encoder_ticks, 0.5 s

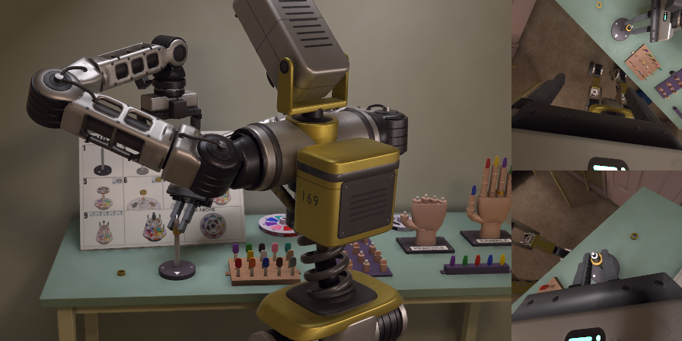R joints 85 13 -109 73 -41 53 -82, 425 82 124, -33 63 -71, 89 46 0, 19. L joints 125 52 -90 126 124 -99 77, 295 171 365, 0 0 -100, 0 -100 0, 110. Torso joints 431. Base. Camera -931 851 774, 76 -57 -31, -59 -81 3
3014,2201,811,2881,1584,2647,1120,19,3469,2635,1019,3480,3454,927,2922,110,431,0,0,2048

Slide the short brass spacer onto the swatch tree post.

2915,2167,809,2787,1561,2636,1048,13,3469,2635,1019,3480,3454,927,2922,110,432,0,0,2048
